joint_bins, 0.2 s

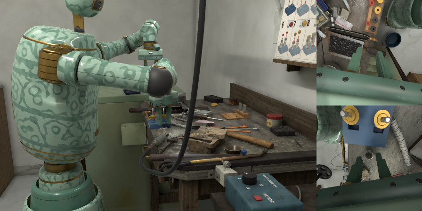R joints 94 10 -89 102 -136 112 -63, 429 24 38, 0 0 -100, 88 48 0, 30. L joints 116 68 -79 134 -117 129 -60, 371 272 196, -1 0 -100, -99 -14 1, 32. Torso joints 220. Base. Camera 430 -1193 376, -2 98 -22, 100 1 -2

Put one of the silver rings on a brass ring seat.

121 129 129 128 120 128 127 69 133 155 131 145 132 134 115 73 128 128 128 128
